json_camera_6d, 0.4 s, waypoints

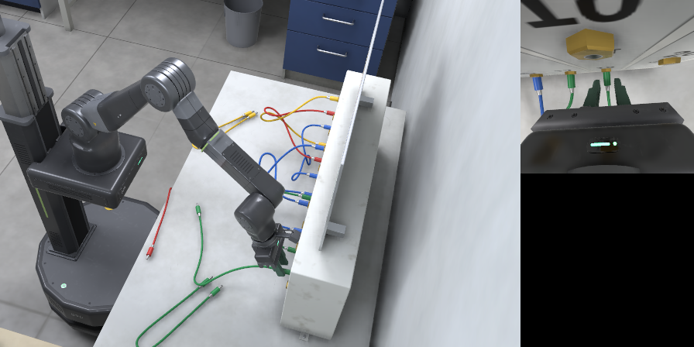R 58 251 1503, 33 69 65, -26 73 -64, 26. Base. Camera 2190, 6 -65 -76
{"arm": {"position": [0.058, 0.251, 1.503], "rotation": [0.907, -0.045, -0.419, -0.258, 0.726, -0.637], "gripper": 0.026}, "base": [0.000, 0.000, 0.000]}

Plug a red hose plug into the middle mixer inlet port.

{"arm": {"position": [-0.012, 0.220, 1.491], "rotation": [0.803, 0.144, -0.578, -0.527, 0.623, -0.578], "gripper": 0.026}, "base": [0.000, 0.000, 0.000]}
